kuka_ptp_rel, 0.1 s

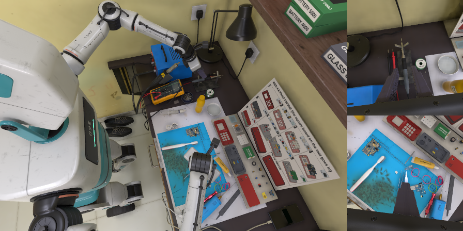R joints 92 44 -92 106 83 -76 32, 503 -152 120, 22 13 -97, 51 -86 0, 0. L joints 108 45 -120 83 84 -51 44, 660 306 135, 51 1 -86, 1 -100 0, 34. Torso joints 304. Base. Camera 333 -268 898, 13 43 -89, 97 -26 2

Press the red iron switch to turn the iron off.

R: GRIP(0.5)
L: PTP_REL {A1 2.31, A2 0.57, A3 0.93, A4 1.49, A5 2.24, A6 -4.49, A7 -0.74}
L: GRIP(0.1)
